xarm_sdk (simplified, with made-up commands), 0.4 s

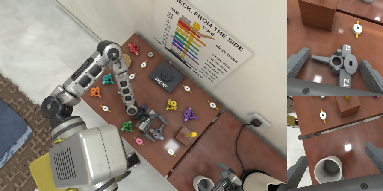R 438 -322 183, -10 42 -90, 97 23 0, 110. L 369 -49 16, 31 -76 -57, -93 -37 0, 99. Base. Camera 263 -67 1117, 12 19 -97, 86 -52 0
right.set_servo_cartesian([437.9, -321.9, 183.1, -179.7, -25.8, 103.2])
right.set_gripper_position(850)
left.set_servo_cartesian([368.6, -48.5, 16.5, -179.8, -54.9, -68.1])
left.set_gripper_position(765)
base.move(0.0, 0.0, 0.0)

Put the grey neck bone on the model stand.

left.set_servo_cartesian([368.5, -48.5, 16.7, -179.8, -54.9, -68.6])
left.set_gripper_position(546)
base.move(-0.3, 0.0, 0.0)
